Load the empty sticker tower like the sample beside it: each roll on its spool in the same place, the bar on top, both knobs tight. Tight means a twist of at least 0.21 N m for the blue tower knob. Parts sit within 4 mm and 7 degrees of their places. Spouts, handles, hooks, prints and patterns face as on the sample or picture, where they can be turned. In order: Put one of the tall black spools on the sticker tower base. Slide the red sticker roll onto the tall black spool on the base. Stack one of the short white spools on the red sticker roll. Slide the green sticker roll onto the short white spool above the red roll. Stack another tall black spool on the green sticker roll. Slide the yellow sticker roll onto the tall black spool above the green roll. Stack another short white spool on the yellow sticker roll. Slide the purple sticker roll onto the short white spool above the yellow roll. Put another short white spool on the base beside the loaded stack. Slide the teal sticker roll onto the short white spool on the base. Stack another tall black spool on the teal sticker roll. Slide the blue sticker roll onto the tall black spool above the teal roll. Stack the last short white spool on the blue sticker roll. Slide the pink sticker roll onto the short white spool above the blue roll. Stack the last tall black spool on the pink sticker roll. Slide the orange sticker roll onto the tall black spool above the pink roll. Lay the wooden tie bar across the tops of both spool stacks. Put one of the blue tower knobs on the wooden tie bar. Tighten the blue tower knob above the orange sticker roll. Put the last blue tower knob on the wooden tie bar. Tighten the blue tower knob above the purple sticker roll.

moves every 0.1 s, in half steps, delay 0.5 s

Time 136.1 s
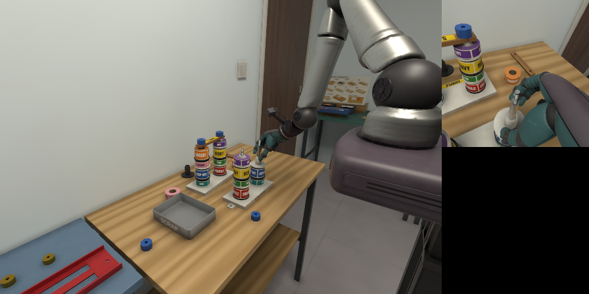C521 R534584455453588496490499600051t515514625i524580626m506580626r490541565l479540558e584455432

R385446456499510503500
R379462454499510503500
R377472454499510503500e435502453
R376476452500510500500e437510465
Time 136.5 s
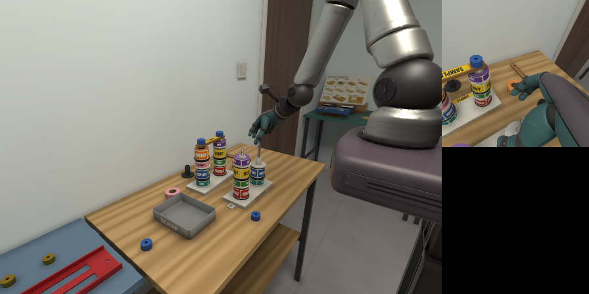C521 R527565453452588499496500600068t515505624i524588626m506588625r490540566l478540559e581439411

R376480452500510500500
R378480451500510500500
R379484453498510501500
R379494453498510501500
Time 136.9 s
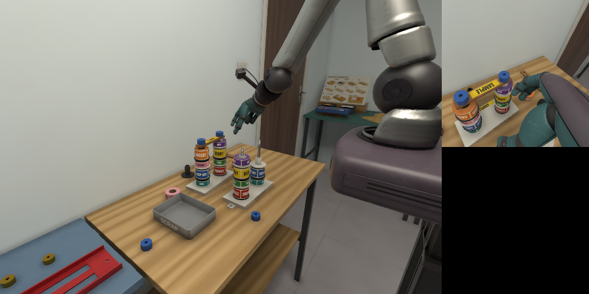C521 R507554446452587502502499600068t515505624i524588626m506589625r490540566l479539560e570434395

R380510456499510503500
R389540463499510503500
R402566472501510502500
R429596485501510502500
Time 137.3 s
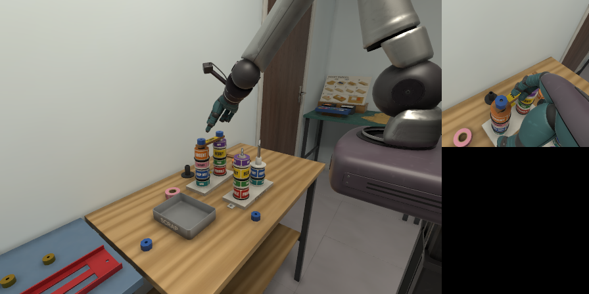C521 R485551437452587505508499600068t515505624i524588626m506589625r490540566l479539560e559436389

R458614497501510502500
R487626509499510503500
R504630516499510503500
R514630518499508503500
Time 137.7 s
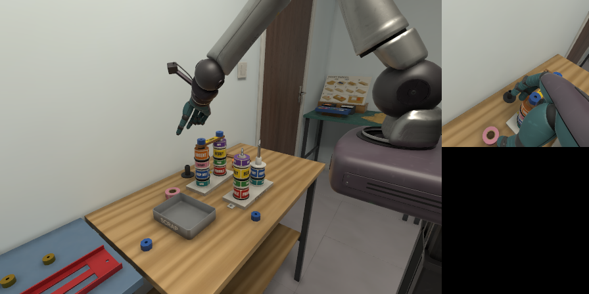C521 R463552430451587507514500599068t515505624i524588626m506589625r490540566l479539560e545443390

R517630520501508502500
R518620518501508502500
R517606516500508500500
R514582513500506500500
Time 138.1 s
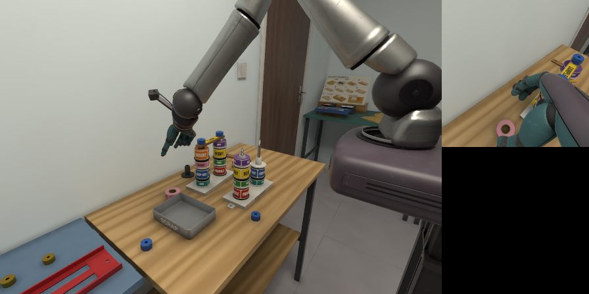C521 R453571428452587510520500598068t515505624i524588626m506589625r490540566l479539560e529458392

R512558510500506500500
R508532507
hold
hold
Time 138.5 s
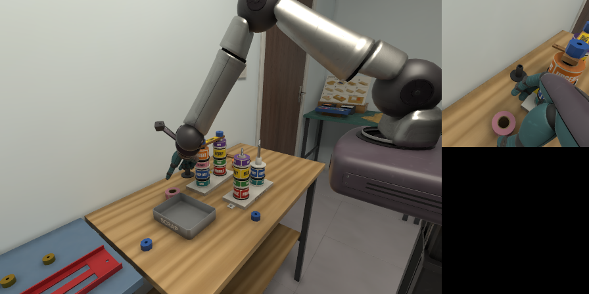C521 R455594432451587513525500597068t515505624i524588626m506589625r490540566l479539560e518474394

hold
hold
hold
hold
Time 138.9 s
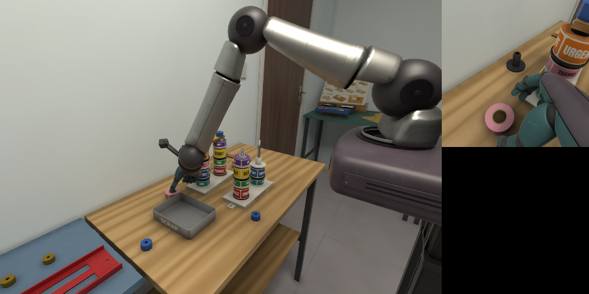C521 R457606434452587514529500596068t515505624i524588626m506589625r490540566l479539560e514484395

R503496501
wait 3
R489512506
R478528509t500505500i500497500m500495500
R472542510
R477546508t500505500i500497500m500495500
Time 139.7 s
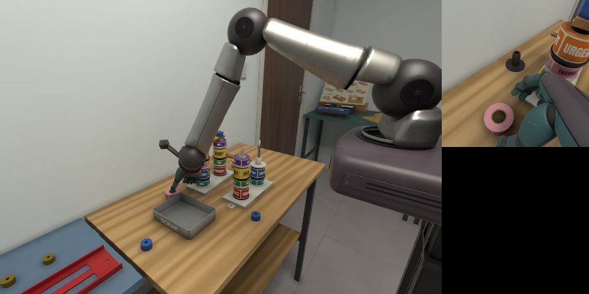C521 R457606434452587514529500596068t515505624i524588626m506589625r490540566l479539560e514484396

R487538505t500505500i500496500m500495500
R495528503m500495500
Rt500504500i500496500m500495500
Rt500504500i500495500m500495500
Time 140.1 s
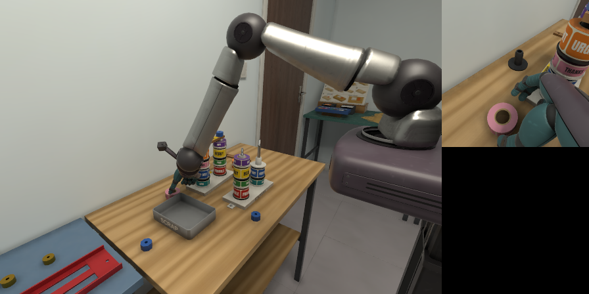C521 R454609435452587514529500596064t515507624i524587626m506586625r490540566l479539560e514487396

Rt500499500i500495500m501500500
Ri500494500
Rt500504499i499499499m500498499
R503496501t500511499i499497499m500494499r500501498l500501498
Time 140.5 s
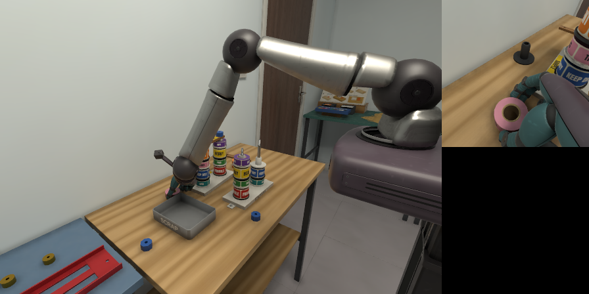C521 R451616436452587514529500596053t515513624i524582626m506580625r490540566l479539560e511495397

R503480501t501517498i499495499m500492498r500500497l501500497
R503456501500498500500i500493499r500500497l501500497
R503424501500496500500t501515498m500492498r500500497l501500497e519434497
R503402501r500500497e527418495
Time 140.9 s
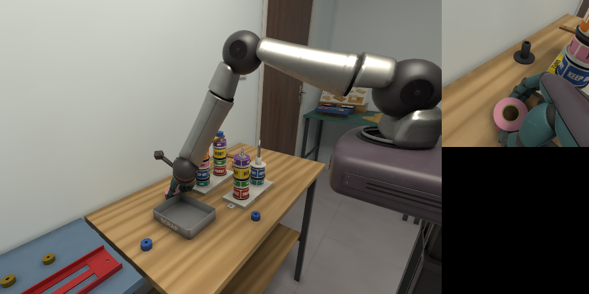C521 R451616436452587514529500596052t515511624i524578626m507579625r490540566l479539560e511495397

R503384501500496500500r500500497l500500498e536404495
R503374501500494500500r500500497l500500498
R507368501
R515368503500494500500r500501497l500501498
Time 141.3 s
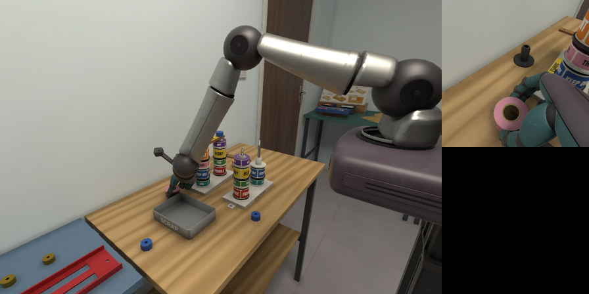C521 R451612436452587514528500596049t515514624i524578625m507578625r490540563l479539557e512493397

R531372507
R546378510500494500500
R569392516500494500500r499501499l500501499
R587408520500494500500
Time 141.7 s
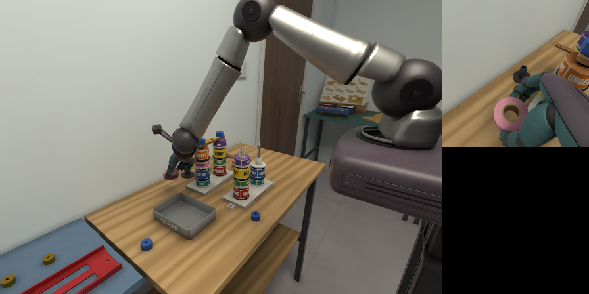C521 R451592436452587513525500597049t515514624i524578625m507578625r491540560l479539554e518477396

R608432525499494498500
R618454527r500501499l500501499
R627474528499496498500
R630488529500494500500
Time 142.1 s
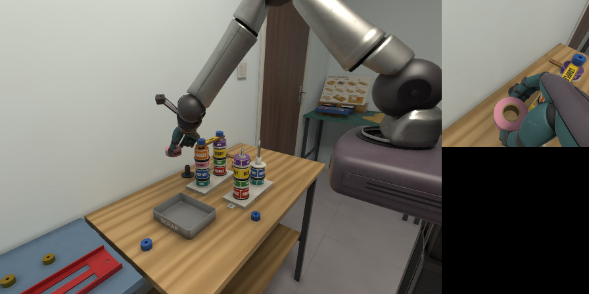C521 R457570437451587511522500597049t515514624i524578625m507578625r491541557l479540552e529459395

R633496530
R630500529500494500500
R630502529
R630506529499494498500
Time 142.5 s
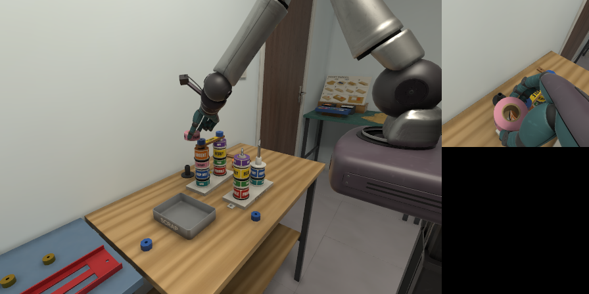C521 R475559441451587510519500598049t515514624i524578625m507578625r490542556l478542551e545445394

R632508528
R629508528499494498500
R618508524
R604510523500494500500
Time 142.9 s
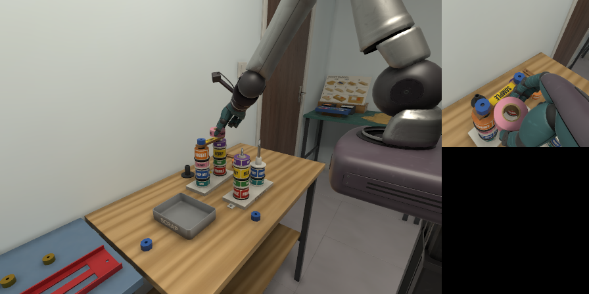C521 R497558447451587508516500599049t515514624i524578625m507578625r490542556l478542551e557438394

R581510517
R560508512
R534504505
hold
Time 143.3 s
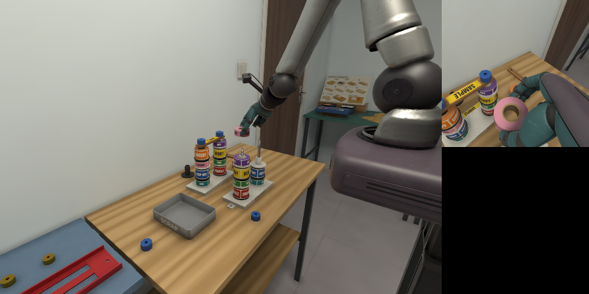C521 R520559452452587506513500599049t515514624i524578625m507578625r490542556l478542551e569435398

R504500500
hold
hold
hold
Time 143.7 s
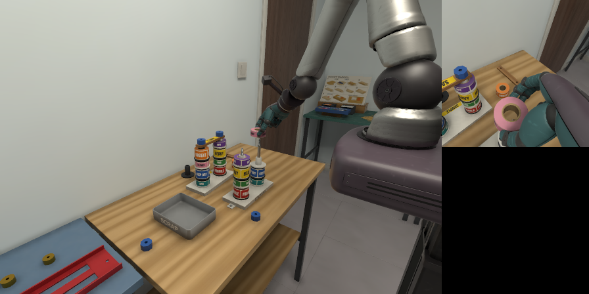C521 R534561455451587505511500599049t515514624i524578625m507578625r490542556l478542551e579435403

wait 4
R502518499
R503538501497502499500
R503564501
R503580501
R502592499
